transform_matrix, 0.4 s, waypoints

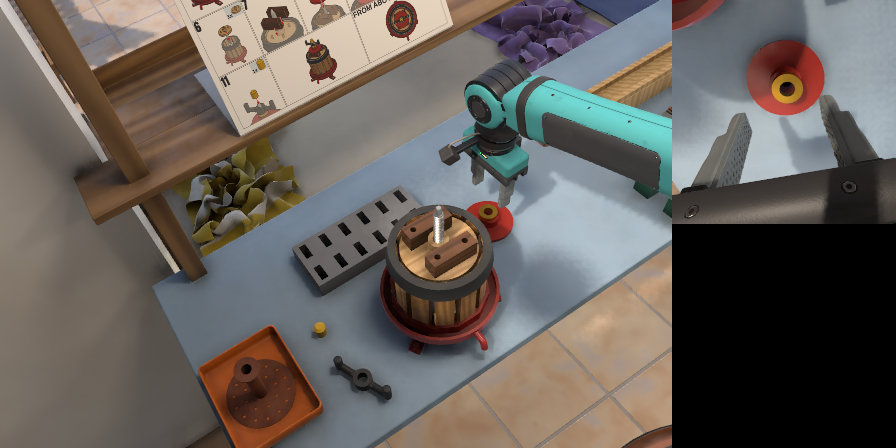R 680 188 105, 0 0 -100, 98 22 0, 57. Camera 77 583 989, 59 -11 -80, -35 -93 -13
matrix: -0.221 0.975 -0.002 0.680 0.975 0.221 -0.001 0.188 -0.001 -0.002 -1.000 0.105; gripper: 0.057

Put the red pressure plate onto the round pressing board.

matrix: -0.139 0.990 -0.004 0.682 0.990 0.139 -0.002 0.186 -0.001 -0.004 -1.000 0.023
